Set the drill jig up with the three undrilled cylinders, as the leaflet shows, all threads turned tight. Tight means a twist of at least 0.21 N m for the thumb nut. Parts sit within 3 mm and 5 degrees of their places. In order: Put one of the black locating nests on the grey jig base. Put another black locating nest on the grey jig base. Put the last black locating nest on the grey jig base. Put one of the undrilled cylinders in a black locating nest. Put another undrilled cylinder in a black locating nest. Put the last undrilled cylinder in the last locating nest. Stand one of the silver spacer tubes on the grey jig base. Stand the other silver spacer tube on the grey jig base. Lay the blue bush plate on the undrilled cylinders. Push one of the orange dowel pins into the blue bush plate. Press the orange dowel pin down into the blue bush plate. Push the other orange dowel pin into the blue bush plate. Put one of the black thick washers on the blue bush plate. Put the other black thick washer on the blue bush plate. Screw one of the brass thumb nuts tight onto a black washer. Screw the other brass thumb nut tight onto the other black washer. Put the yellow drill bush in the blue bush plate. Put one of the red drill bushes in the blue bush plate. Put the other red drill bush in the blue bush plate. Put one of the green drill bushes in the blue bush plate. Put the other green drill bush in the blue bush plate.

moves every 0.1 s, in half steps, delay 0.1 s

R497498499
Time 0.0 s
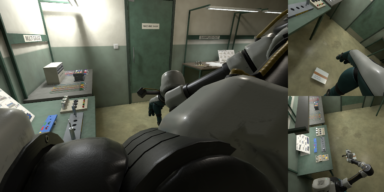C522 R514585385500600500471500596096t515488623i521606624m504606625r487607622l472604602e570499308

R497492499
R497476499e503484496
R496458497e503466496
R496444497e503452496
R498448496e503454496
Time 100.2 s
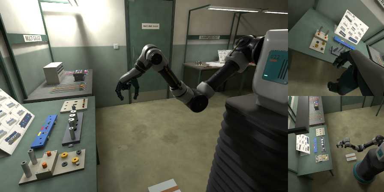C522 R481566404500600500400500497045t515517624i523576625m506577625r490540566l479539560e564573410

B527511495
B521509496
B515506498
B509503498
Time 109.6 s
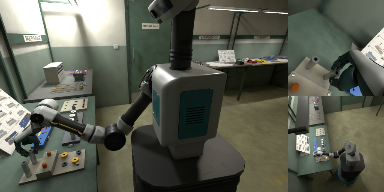C522 R374620374500600500405500469016t515530625i524561626m506562625r490540566l478539560e468606383

Rt500503499i500497499m500498499
Rt501511497i499496498m500496498r500500498l501500498
Rt502518494i498494496m500494496r500500497
Rt502519493i498492496m500493496r500500497l501500497
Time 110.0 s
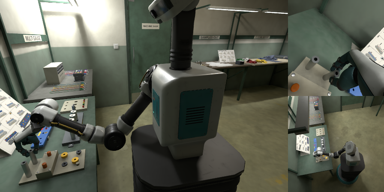C522 R374620374500600500405500469013t515531625i524558626m506559626r490540566l479539559e468606384

R502492499t502518494i498491497m499491496r500500497
R502474499r500500497l501500497
R502452504i499490497r500500497
R503440530t501517495r500500497l500500498
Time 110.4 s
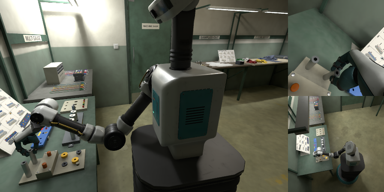C522 R374619374500600500405500469011t516533624i523558626m506560625r490540562l479539556e467606384

R506440562t501515495i499491497m500492497r500500497l500500498
R507448592t501517494i498491497m500491496l500500498
R507456610498500501500r500501498l500501498
R506462617
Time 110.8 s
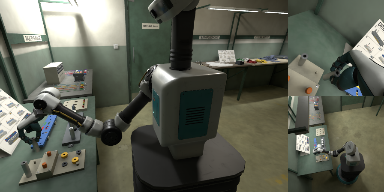C522 R375609385500600500405500469010t515533624i525557625m506560625r491540558l479539553e463604392

R507464619501500502500m500490496l500501499
R508462616501500502500t501516495r499501499l500501499
R508464616
R508462616499500503500
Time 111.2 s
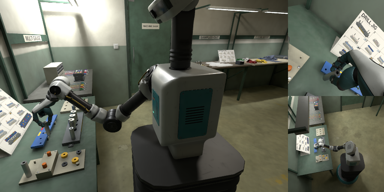C522 R376602408499600500405499469010t516533624i525557625m506560626r490541557l479541552e461603416

R508464616m500490495r500502499l500501500
R508464616
R508464616
R506464617499500503500
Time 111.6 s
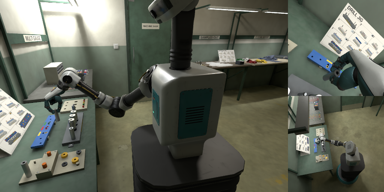C522 R377596431498600499405498469010t515533624i525556625m506560625r490543556l478542551e464595441

R506464617
R506464617
R507462615
R506466608
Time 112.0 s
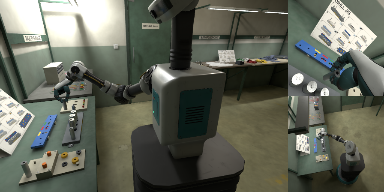C522 R377591452497600499405497469010t515533624i525556625m506560625r490543556l478542551e470583459

R506474599501500502500
R507498568
R504516536
R503518510
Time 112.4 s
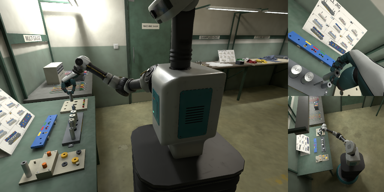C522 R378586475496600499405496469010t515533624i525556625m506559625r490543556l478542551e472574466

R503506501
hold
hold
hold
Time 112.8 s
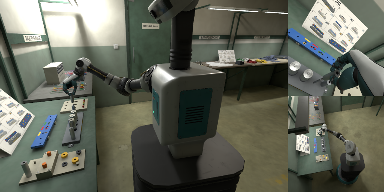C522 R378589476496600499405496469010t515533624i525556625m506559625r490543556l478542551e473574466

hold
Rt502517494
R505500496
R505504496
R506506495502500499500
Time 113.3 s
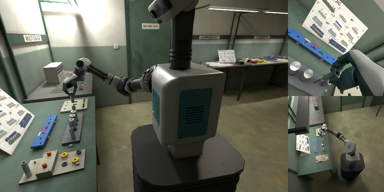C522 R378589476496600499405496469010t516533624i525556625m506559625r490543556l478542551e473574467

R505506496
R505506496
R503506496
R503504496
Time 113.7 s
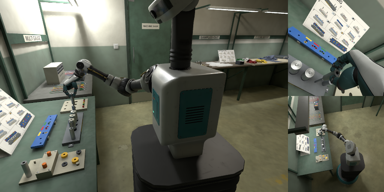C522 R379592476497600500405497469010t516533624i525556625m506559625r490543556l478542551e474575467

R503504496
R501506497
R501506497
R498506496
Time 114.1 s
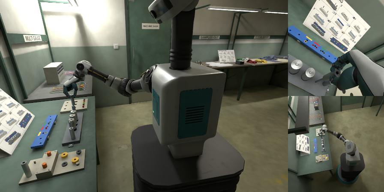C522 R378594476497600500405497469010t516533624i525556625m506559625r490543556l478542551e474576467

R498506496
R499506498
R501506497
R504506498
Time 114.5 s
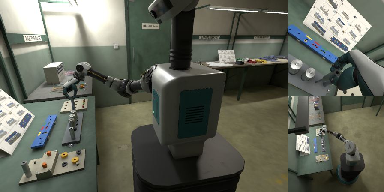C522 R378596476497600500405497469010t516533624i525556625m506559625r490543556l478542551e474577466

R503506496
R504504498
hold
hold
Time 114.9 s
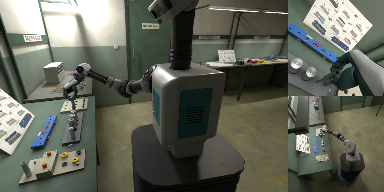C522 R378598475497600500405497469010t516533624i525556625m506559625r490543556l478542551e474578466

hold
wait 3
R503494496
hold
hold
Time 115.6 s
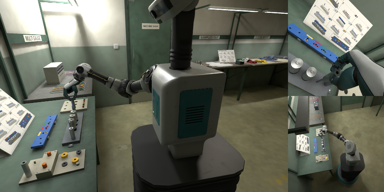C522 R378598475497600500405497469010t516533624i525556625m506559625r490543556l478542551e475578466

R504502498
R506512499
R507524501
R504532500
